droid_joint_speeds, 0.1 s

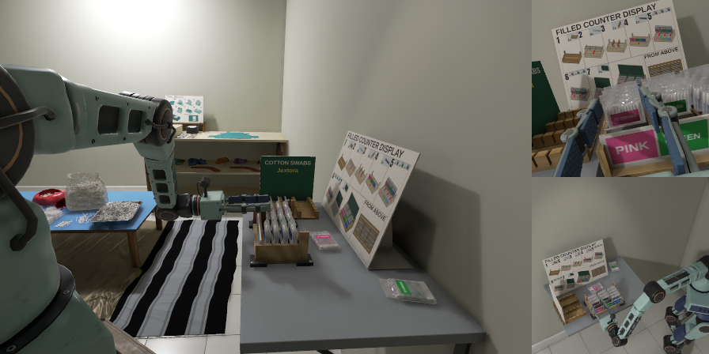R joints -37 88 10 59 -100 97 -35, 645 187 92, 67 -74 3, -74 -67 3, 60. Torso joints 405. Base. Camera 43 -283 400, 76 58 -28, 61 -79 3

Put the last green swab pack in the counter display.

[0.09, -0.57, 0.04, 0.97, 0.07, 0.12, 0.38, 0.57, -0.001, 0.000, 0.000, 0.00]
